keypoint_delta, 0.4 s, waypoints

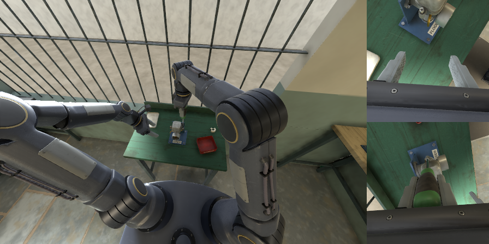R 0 464 426, 0 100 0, -37 0 -93, 29. L -162 571 390, 47 87 17, 34 0 -94, 70. Base. Head 9 52. Camera 1535, 0 79 62, 100 0 0

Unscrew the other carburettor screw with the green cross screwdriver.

R500502503460500485540499512 L500500500499500500499500500 B500500500
